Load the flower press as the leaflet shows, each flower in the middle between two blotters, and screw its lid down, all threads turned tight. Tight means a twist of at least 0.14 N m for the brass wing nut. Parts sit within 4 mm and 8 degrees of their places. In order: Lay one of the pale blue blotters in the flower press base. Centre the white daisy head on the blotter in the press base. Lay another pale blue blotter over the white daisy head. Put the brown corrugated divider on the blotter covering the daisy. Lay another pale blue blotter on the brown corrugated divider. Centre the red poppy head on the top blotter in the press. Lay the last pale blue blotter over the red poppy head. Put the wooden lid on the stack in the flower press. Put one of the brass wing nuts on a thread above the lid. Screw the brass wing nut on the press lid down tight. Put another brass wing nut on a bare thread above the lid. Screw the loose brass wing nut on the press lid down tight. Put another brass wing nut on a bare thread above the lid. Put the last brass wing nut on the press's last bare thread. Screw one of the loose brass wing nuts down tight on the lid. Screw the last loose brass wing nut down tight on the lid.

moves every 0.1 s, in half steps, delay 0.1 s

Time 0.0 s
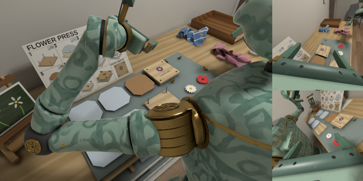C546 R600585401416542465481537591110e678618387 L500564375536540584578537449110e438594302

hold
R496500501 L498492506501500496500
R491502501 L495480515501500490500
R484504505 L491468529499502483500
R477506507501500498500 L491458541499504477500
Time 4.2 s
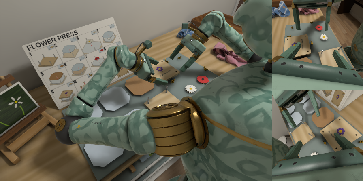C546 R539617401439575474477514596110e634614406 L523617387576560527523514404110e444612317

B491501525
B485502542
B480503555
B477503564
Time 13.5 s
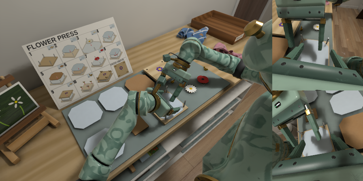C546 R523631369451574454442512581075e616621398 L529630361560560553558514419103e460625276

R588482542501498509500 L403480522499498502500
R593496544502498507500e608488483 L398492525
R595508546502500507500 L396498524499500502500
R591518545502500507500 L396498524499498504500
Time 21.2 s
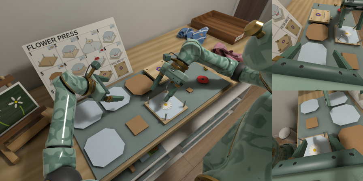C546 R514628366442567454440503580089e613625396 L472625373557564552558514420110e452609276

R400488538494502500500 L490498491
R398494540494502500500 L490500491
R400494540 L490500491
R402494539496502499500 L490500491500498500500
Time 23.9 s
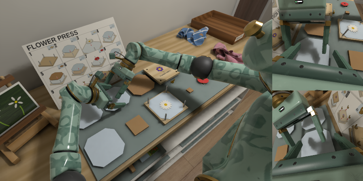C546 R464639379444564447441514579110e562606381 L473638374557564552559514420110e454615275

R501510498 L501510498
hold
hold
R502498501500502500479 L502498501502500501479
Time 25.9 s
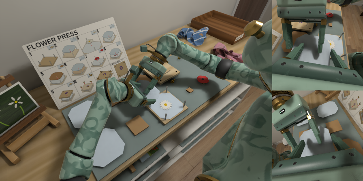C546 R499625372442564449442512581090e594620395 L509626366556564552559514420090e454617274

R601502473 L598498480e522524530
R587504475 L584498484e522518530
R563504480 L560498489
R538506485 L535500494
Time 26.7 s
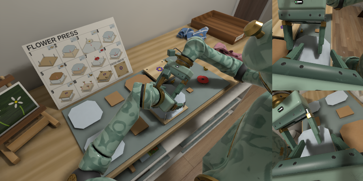C546 R522627367442563448442513580090e618626396 L532626360557564552558513420090e460622281

hold
R499500496
R499502496 L497500503
R499512497 L494514505
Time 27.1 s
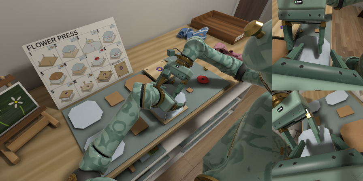C546 R522627367443564448442513580090e618625396 L532626360557564552558513420090e460623281

R499528497 L494528505
R499546497 L494546505
R501554498 L494554505
R501548498 L495548503501500503500
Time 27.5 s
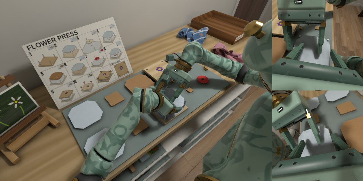C546 R522634367443564448442513580090e619628394 L532633361557564552558513420090e461625279

R499532496 L495532503
R499516496 L497516503
hold
hold
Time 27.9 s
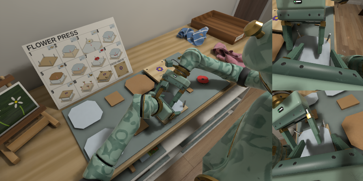C546 R522640367443564448442513580090e621630392 L532639361557564551558513419090e462629276

hold
R497500503 L498498499
R494496506 L502496494502498501500
R494484506 L504486495
R494468505 L500470500
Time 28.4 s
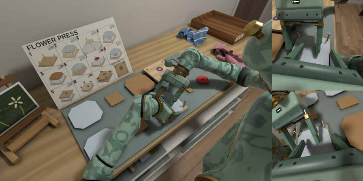C546 R521640367444564448442514580089e621630392 L532639360557564552558514420089e462629276

R490450512 L492452512
R481440521500500500521e466474517 L482444526500500500521
R464446543e453470517 L462450547
R449460562 L446464565
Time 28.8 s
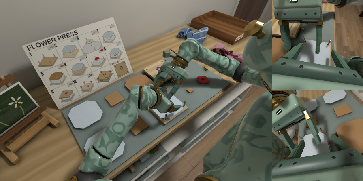C546 R518629371444564447441514580106e616626395 L529629364557564552558514420110e461624280

R441478574499500502500 L436480577
R438490577 L433492582
R436498577 L432500584
R437504575 L433506582
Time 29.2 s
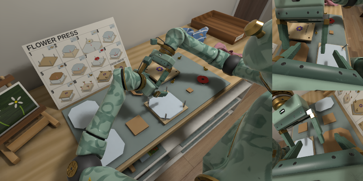C546 R505625387444563447441514579110e604618399 L516625381557564552558513420110e461617288

R445518569 L440516572
R458530556 L453524557
R475532534 L473526533
R487528515502500501500 L488522513501498503500
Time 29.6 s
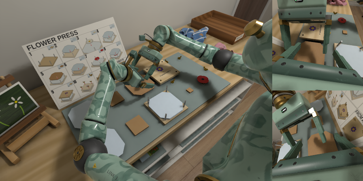C546 R495630400444563447441514579110e591610399 L504629395557563552558513420110e464613296

R497516503 L497512501
R500506500
L500500500
hold
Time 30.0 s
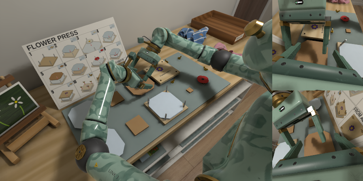C546 R494633401444564447441514579110e589610398 L503631396557564552558514420110e465613297

hold
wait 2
R501508498 L501510498
R500520500 L503522499e509518499
R498534499 L502534501
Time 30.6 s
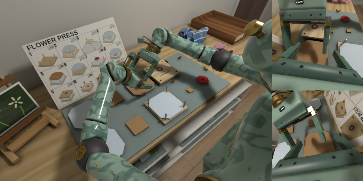C546 R494634401444564447441513579110e589611398 L503632396556564553558514420110e465614297

R498540499500502500500 L502540501
R500534500 L503534499
R500522500 L503524499
R501510498
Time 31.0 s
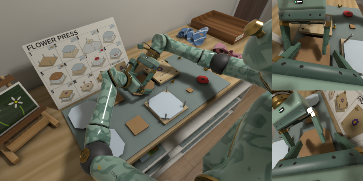C546 R493641401443564448441514580110e589614396 L503640396557564553558514420110e467618296

hold
R502500501500500500500
R502498501500500500479 L501498498500500500479
hold
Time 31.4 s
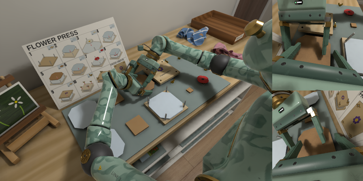C546 R494643401443564448441514580110e589614396 L504641396556564553558514420110e467619296

hold
L497498501
R501496496 L497496501
R501484496 L497484501
R504468495e499496504 L500470500
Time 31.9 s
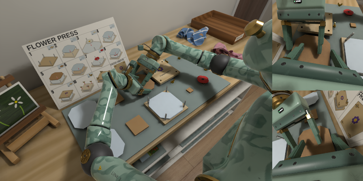C546 R493643401443564448442513580089e589614396 L504641396557564552558514420090e467619296

R507448490 L503450497
R512434481 L510436488
R529436461 L525438468
R548450440 L542452446
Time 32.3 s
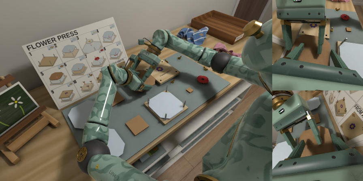C546 R494633400443564448442513580089e590612398 L505632395557564552558514420089e465615296

R562470423 L555470429
R568486416 L562484421
R571496411e563542492 L565494418e492528460
R569498412e558538489 L565496420
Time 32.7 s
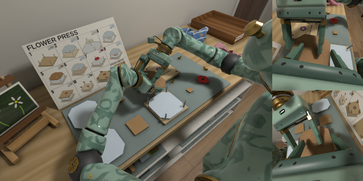C546 R506626386442564449442512581090e603617399 L516626380556564552558514420090e461616289

R563502419e550530488 L559498426
R555504429e543522488 L551498436
R539506449e528516490 L534500456
R525506468e516510495 L520500475
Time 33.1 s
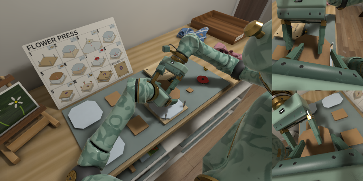C546 R519626370442563449442513581090e615624397 L529626364556564552558514420090e460621282

R512504483e505504497 L507500490
R504500493499498497500e498500499
hold
R501500496
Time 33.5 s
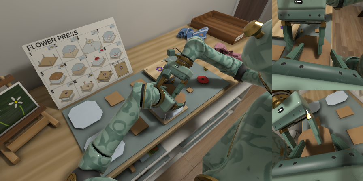C546 R522627366443564448442513580090e618626396 L532626361557564552558513420090e460622281

L497498503502498501500
hold
R501502496 L495500503
R501512498 L494512505
R500526500 L496526505
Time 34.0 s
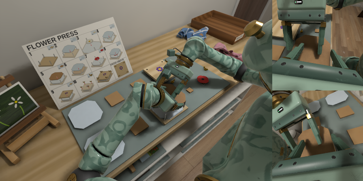C546 R522627366443564448442513580090e618626396 L532626360557564552558513420090e460622281

R501542498 L496540505
R501550498498498499500 L497548503
R503544499 L495544503
R503530499 L495530503
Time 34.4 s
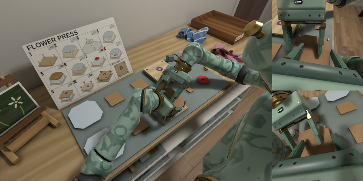C546 R522635367443563448442513580090e620629394 L532634361557564552558513420090e461626278

R501514498 L497514503
hold
hold
hold
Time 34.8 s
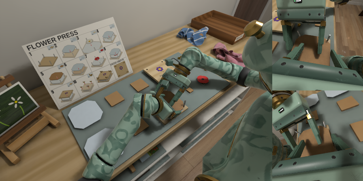C546 R522638367443563448442513580090e621630392 L532638361557564552558513420090e462628277

R497500501 L501498498
R494498506 L504496495
R496486507 L504484495
R499468504 L501470496
R505446504502500501500 L495450494498500499500
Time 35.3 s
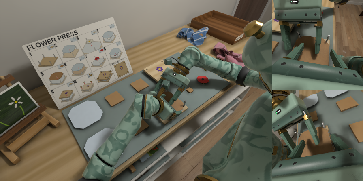C546 R521638367443563447441514580089e620629393 L532637360556564553559514420089e462628277

R510436507503500503500 L490440491496500499500
R515452511503500503500 L483454486494500498500
R515474511505500506521 L476476482495500496521
R508490502 L467492477495500496500
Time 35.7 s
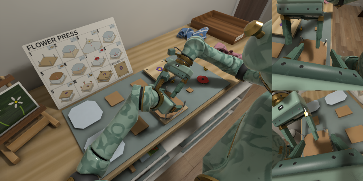C546 R523627369443564448441512580089e620624396 L530627358557565551559512420089e459622279

R493496489503500503500 L460496473
R468500467503498503500e465514491 L440498465496500499500
R450500447505500506500e443520489 L419498456495500496500
R435500432505500506500e429518486 L407500450493500496500
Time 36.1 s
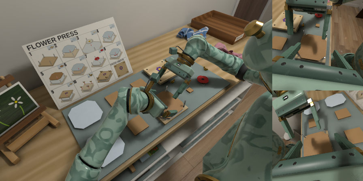C546 R521625367441563450441508580110e618625396 L521626353558565549559508420110e455620269

R427498425505500506500e419512483 L405500448493500496500
R423498424506500506500e415508478 L405498450492500498500
R423498424506500506500e415508471 L405500448492500498500
R423498424506502506500 L403500449492500498500
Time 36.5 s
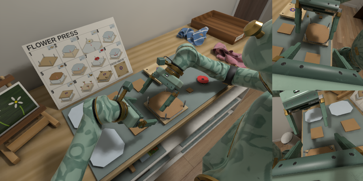C546 R506625352438563452440502580110e601628392 L501626342560566546559502420110e450614251

R423498424506502508500 L403500449493500496500
R424498422504500508500 L405498448493500496500
R423500424505500506500 L407498448492500498500
R423500424505500506500 L410500451492500498500
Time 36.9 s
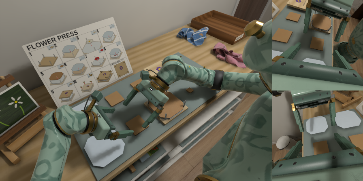C546 R490625335435561455440496580110e583628385 L480625331562566543559496420110e449607238

R426498427505502506500e427494444 L417500458492502498500
R437498439505502506500e439494448 L439500468494502498500
R450498451505500506500e454486465 L462500480494500498500
R463500465e469476486 L487500494494500500500
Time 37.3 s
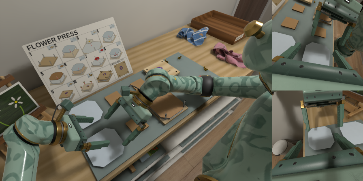C546 R474625320433561457441491580110e568626374 L463625322564567539558491419110e449602233

R470502476503500503500e478474495 L503502505494500500500
R476518484503502505500e489486496 L515516511494500498500
R481534488503502505500 L519528512
R489538495503500503500 L514530509498500499500
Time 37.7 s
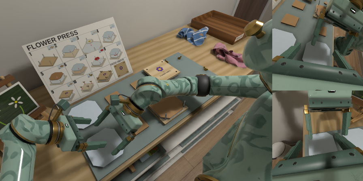C546 R467626314431560459441488580110e562621372 L462627322564568536558487420110e449602235

R495530496 L507524504
R501514498 L502514501
R503504499
R502500501
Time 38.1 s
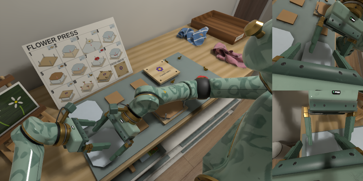C546 R465633313431560459441486580110e563624370 L464632324565568536558486420110e449605236

hold
hold
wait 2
R501516496 L501518496
R502534492 L501538496
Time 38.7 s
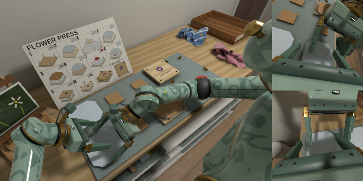C546 R466633313431559459441486580110e563624370 L464632324564568536558487420110e449605236

R504542495 L501546496498498499500
R503536499 L501538498
R504532499 L503524499
R501498503500500500500 L501486503
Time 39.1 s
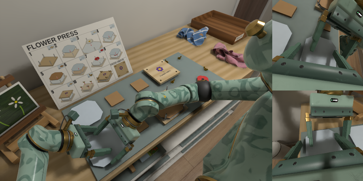C546 R465638312430559460441485579110e564627369 L464641323565568536559486420110e450607235

hold
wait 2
L502498501
R502498501
Re500490508
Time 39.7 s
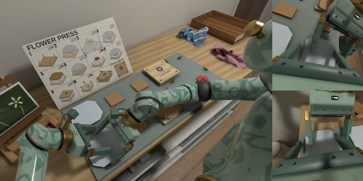C546 R465637312430559460441485580110e564627369 L464639323564568536559486421110e450607235

Re498484514
hold
hold
hold
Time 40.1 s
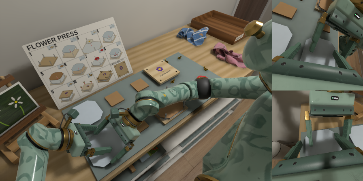C546 R465637312430559460441485580110e564625371 L464639323564568536559486421110e450607235

hold
R500500500
R500498500e498490508
Re495472522
Re493454529
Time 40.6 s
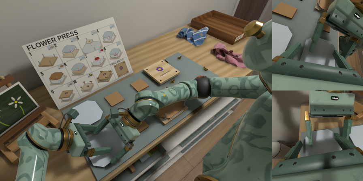C546 R465637312430559460441485580110e564624371 L464639323564568536559486421110e450607235

Re492446531
R502498501e492448527
Re495470515
hold
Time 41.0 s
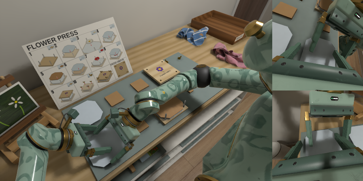C546 R465637312430559460441485580110e562614377 L464639323564568536559486421110e450607235

hold
R503508497 L501504498
R506518495 L500508500502500501500
R505522497498500499500 L500512500
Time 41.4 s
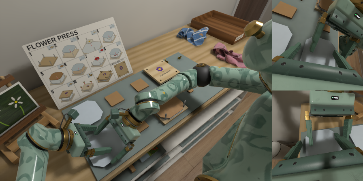C546 R466639312430559460441485579110e562613378 L464639323564568536559486421110e450607235

R503520499 L500512500
L501510498
hold
R503500499
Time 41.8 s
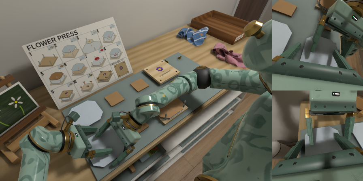C546 R466642312431559459441486580110e563615377 L464642323564567536559487420110e450608234

R503500499500500500479 L502498501500500500479
hold
hold
hold
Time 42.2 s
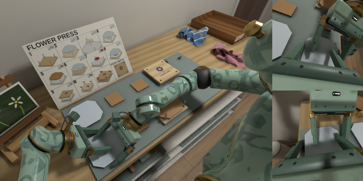C546 R466642312431559459441486580110e563616377 L464642323564567536559487420089e450608234

hold
hold
R499496502 L501496498
R499482502 L501482498
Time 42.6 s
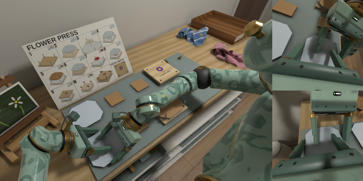C546 R466642311431559459441486580089e563616377 L464641323564567536559487420089e450608234

R501464503502500501500 L504466499
R510442507 L513446506
R524430518 L526434517
R549438538 L551440537
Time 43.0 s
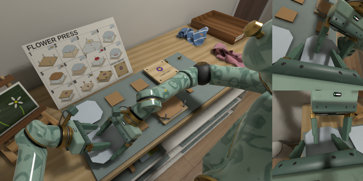C546 R468633312431560459441486579089e562612379 L465633324564568536559487420089e449606235

R573456556 L573458554
R586476566 L589476565
R591490570 L594490567
R593498571 L596498568
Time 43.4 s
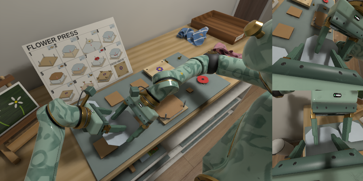C546 R483625324431559459441486579089e574607391 L481626336564568536559487420089e448608245

R595500571 L598498568
R595500571 L598500568
R595500571e623486536 L596500568501502498500
R595500571e628480525 L596498568
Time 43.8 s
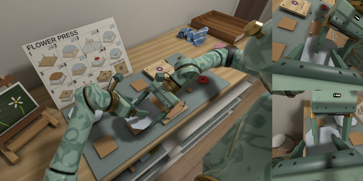C546 R503625339431559459441486579089e597607402 L500626350564568536559487420089e450613262

R593500571e629480515 L596498568
R587502565 L589500563
R577504557 L580502554
R554504542 L557500539
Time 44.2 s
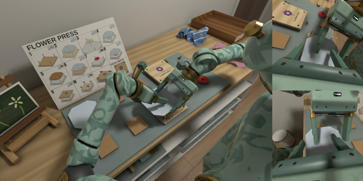C546 R522626353431559459441486580089e623604405 L519626364564568536559487420089e457616281

R532504525 L535500521
R513502512 L516502509
R505500506
hold
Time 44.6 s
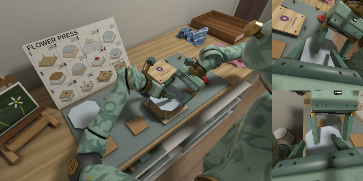C546 R528627358431559459441486579089e635602403 L525626369564567536559487420089e461616289

hold
L503500499
hold
R499500502
R497510501 L501510498
R497524501 L501524498
